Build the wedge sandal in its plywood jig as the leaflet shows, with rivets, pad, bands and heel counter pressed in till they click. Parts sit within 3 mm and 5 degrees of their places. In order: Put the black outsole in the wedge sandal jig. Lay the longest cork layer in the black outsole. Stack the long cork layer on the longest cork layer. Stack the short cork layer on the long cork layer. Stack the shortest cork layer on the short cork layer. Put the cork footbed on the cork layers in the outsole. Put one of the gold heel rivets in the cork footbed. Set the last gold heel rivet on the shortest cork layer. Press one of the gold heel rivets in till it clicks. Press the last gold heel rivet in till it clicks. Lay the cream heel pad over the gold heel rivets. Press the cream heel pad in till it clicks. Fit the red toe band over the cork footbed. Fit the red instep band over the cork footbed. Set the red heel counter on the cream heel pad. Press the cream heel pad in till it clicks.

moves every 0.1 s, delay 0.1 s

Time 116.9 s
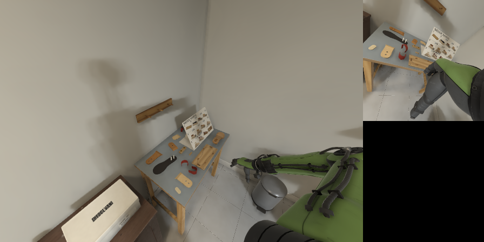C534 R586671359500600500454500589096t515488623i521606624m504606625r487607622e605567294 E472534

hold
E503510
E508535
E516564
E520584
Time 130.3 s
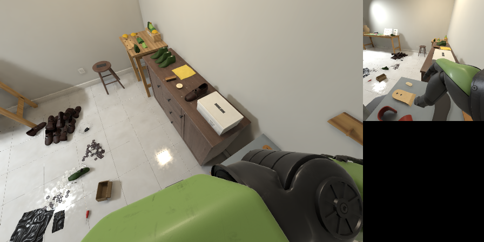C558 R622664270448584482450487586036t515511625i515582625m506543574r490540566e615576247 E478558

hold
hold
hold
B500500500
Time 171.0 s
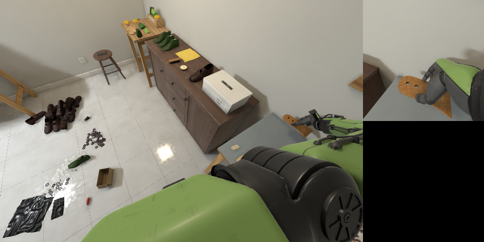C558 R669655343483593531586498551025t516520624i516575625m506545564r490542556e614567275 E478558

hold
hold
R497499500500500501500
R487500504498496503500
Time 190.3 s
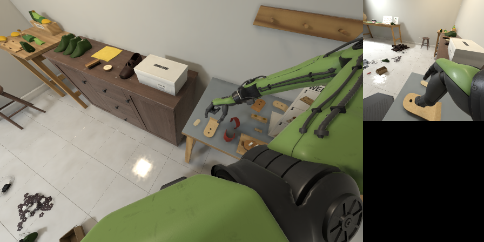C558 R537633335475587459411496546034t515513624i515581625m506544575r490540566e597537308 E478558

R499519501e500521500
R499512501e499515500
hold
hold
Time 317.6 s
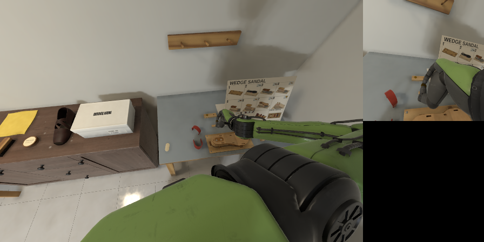C558 R546647336471595513524495597002t517533607i519558608m507544568r490541560e613570275 E478558

R510539474496487497500m500500498r500501498
R508534483499492500500
R504526492501497502500
R501514498501499502500t500504498
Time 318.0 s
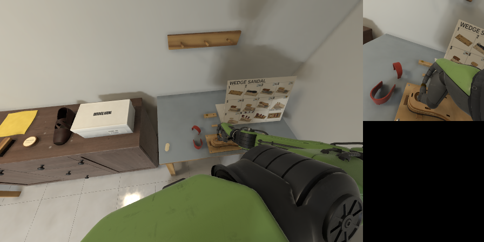C558 R549663324474597502505500600003t518533607i519557608m507544565r490543558e613580261 E478558

R500505500t500503498i500497498m500500501r500499501
Rm500500502r500499502
hold
hold
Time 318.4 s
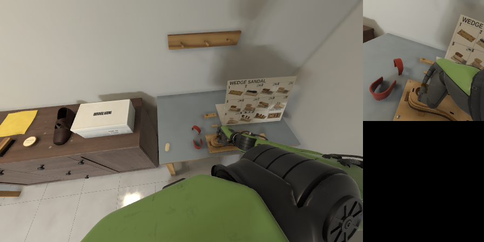C558 R550667324472596503504499600003t518533607i518558608m507544566r490542559e612585256 E478558

hold
hold
R498501497500500497500
R497502493501501494500
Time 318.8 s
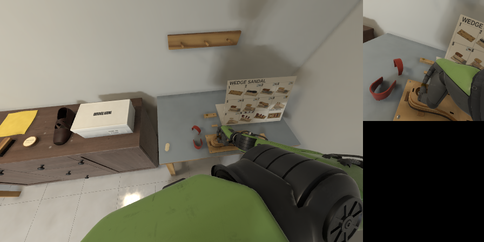C558 R550667323473596503504499600003t518533607i518558608m507544567r490542559e612585256 E478558

R498503494501501495500
R499505496
R499505499500501499500
R499504500
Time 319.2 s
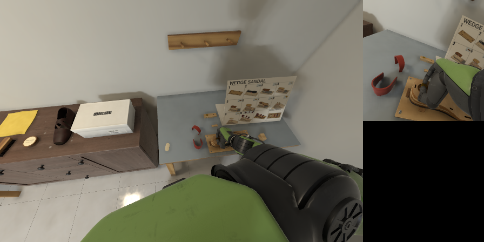C558 R549668321478598504505498600003t518533607i518558608m507544567r490542559e609590251 E478558

hold
hold
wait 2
R500501500
R500502500
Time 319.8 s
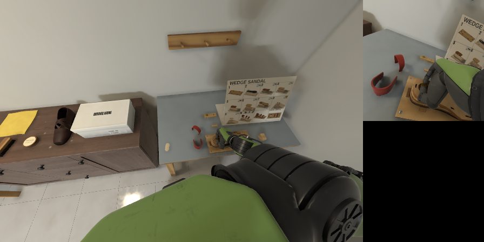C558 R549669321479598504506497600003t518533607i518558608m507544567r490542559e608593249 E478558

R500503500e501503501
R500504500e501504502
R501505500e501504501
R501506500e499504498
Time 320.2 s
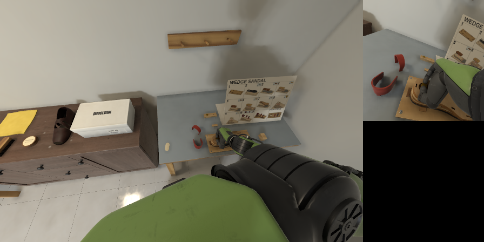C558 R549669322479598504506497600002t518534606i518558607m507544567r490542559e608592250 E478558

R500500501500500500500e500500499
hold
Rt500503499i501495499
Rm500500499
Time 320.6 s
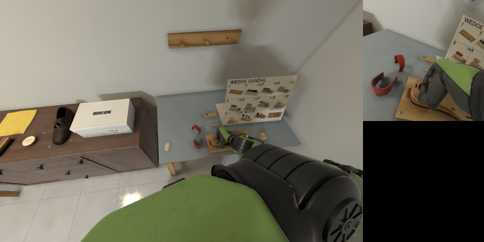C558 R548668322479598504506497600002t518534606i518558608m507544567r490542559e608592250 E478558

hold
hold
R500502500r500500499
R500503499t500504499m500500499
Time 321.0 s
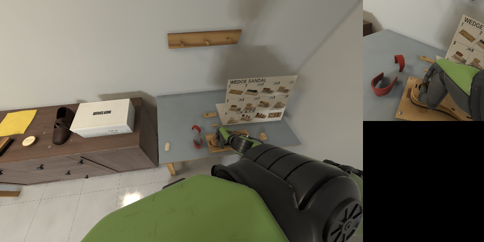C558 R549668322479598504506497600002t518534606i519558608m507544566r490542559e609592250 E478558

R501505499r500501498e500504500
R501506500e501504500
R501507500m500500499e500505499
R500500501500500500500e499500499
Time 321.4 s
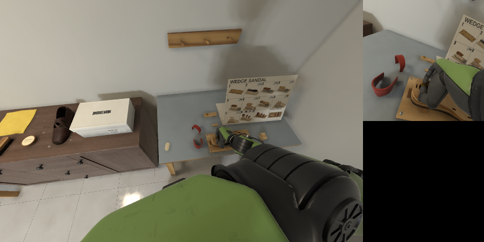C558 R548667322478598504506497600002t518534606i519558608m507544565r490543558e609591251 E478558

R501500501
hold
hold
hold
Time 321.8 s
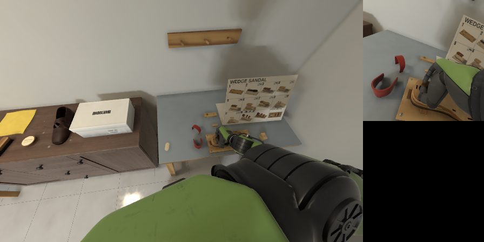C558 R548667322478597504506497600002t518534606i519558609m507544564r490543557e609591251 E478558

hold
R501501500
R501498499e500497499
R501495499e500495499
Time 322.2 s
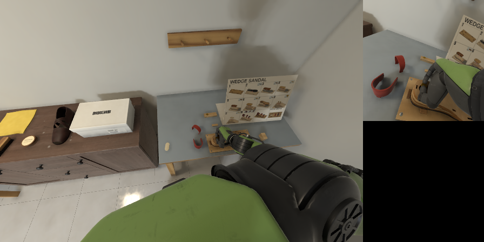C558 R548667322478597504506497600002t518534606i519558609m507544564r490543557e609591251 E478558

R500495500e499495499
hold
hold
hold
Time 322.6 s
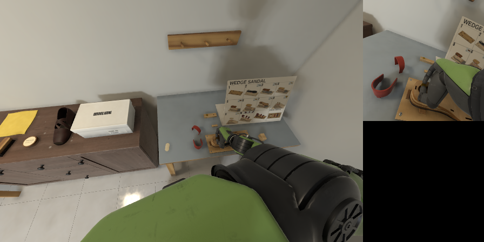C558 R548668322478598504506497600002t518534607i519558609m507544564r490543557e609592250 E478558

R501496504
R502493506
R501495505
R500498502
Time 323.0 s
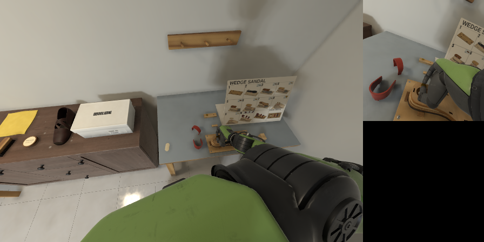C558 R549666324478597505506497600002t518534607i519558609m507544564r490543557e610589253 E478558

hold
hold
hold
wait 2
R499502496500497499500
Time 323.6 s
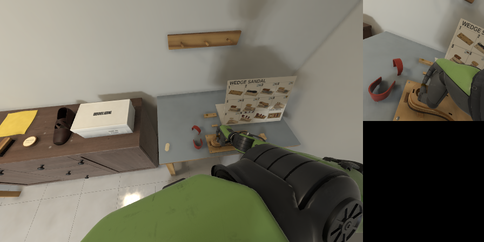C558 R549666324478597505506497600002t518534607i519558609m507544564r490543557e610589254 E478558

R499504493500494498500
R499505494500495499500
R499506497501497500500
R500505499
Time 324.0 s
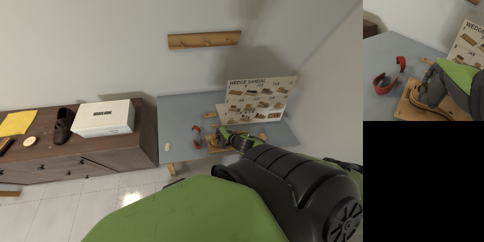C558 R549667322479598504499496600002t518534607i519558609m507544564r490543557e610589252 E478558

R500503500
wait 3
R500500500
R500501500
R500502500
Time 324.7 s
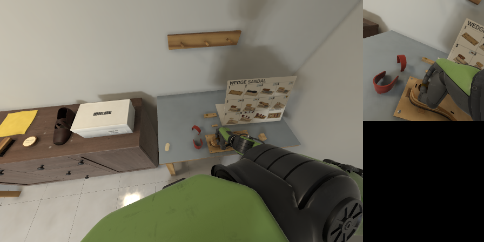C558 R549669322479598504499496600002t518534607i519558609m507544564r490543557e609591250 E478558

R500503500e500503501
R500504500e501504502
R500505500e501505500
R501506499e499505498
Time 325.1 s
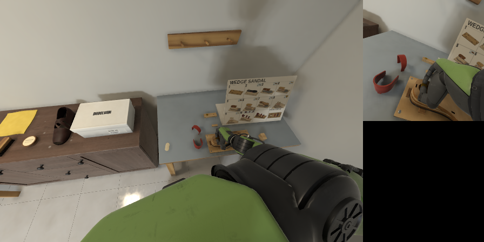C558 R548668322479598504499495600002t518534606i519558608m507544564r490543557e609590251 E478558

R500500501e500499500
Re500499499
hold
hold
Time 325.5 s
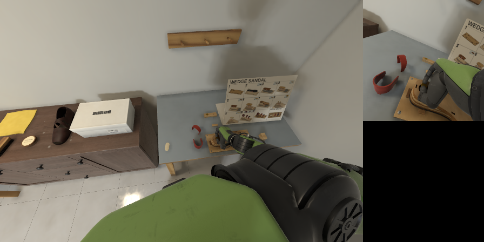C558 R548667322479598504499495600002t518534606i519558609m507544564r490543557e610590251 E478558

hold
hold
R500502500
R500503500
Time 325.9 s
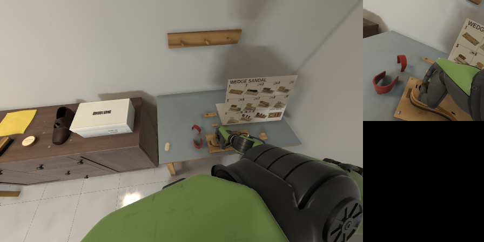C558 R548667322479598504499495600002t518534606i519558609m507544564r490543557e610590252 E478558

R501504500
R501506500e500504500
R501507500
R500501501500500500500
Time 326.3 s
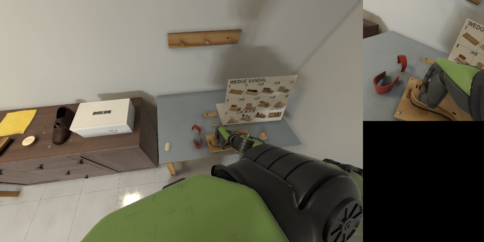C558 R548667323479598505499495600002t518534605i519558608m507544564r490543557e610590252 E478558

hold
hold
hold
hold
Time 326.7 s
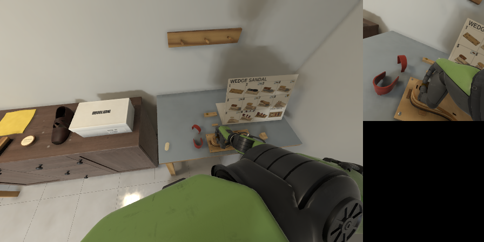C558 R548666323479598504499495600002t518534605i518558609m507544564r490543557e610589253 E478558

hold
hold
hold
R500500500e498500496
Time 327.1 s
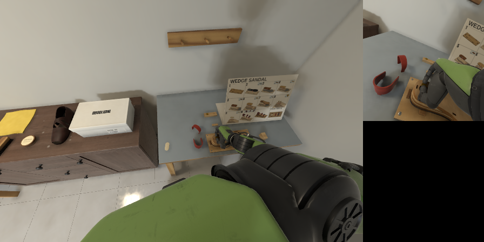C558 R548666323479598504499495600002t518534605i518558609m507544564r490543557e610589253 E478558

R500497500e498498496
R500495500i501494496e499495498
R500495500e500495499
Rt501504498i501495497
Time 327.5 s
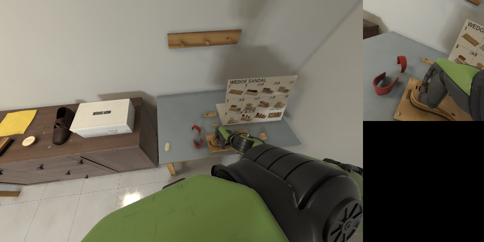C558 R548667323479598505498495600002t518534607i519558609m507544564r490543557e609590251 E478558

hold
hold
R501496504
R502493506
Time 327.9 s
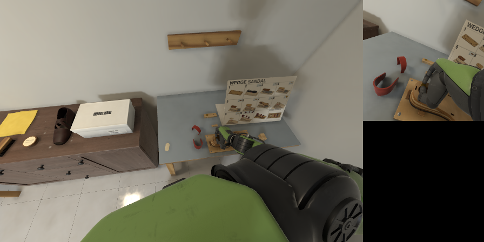C558 R548667323479598505499495600002t518533607i519557608m507544564r490543557e609590251 E478558

R501495505
hold
hold
hold
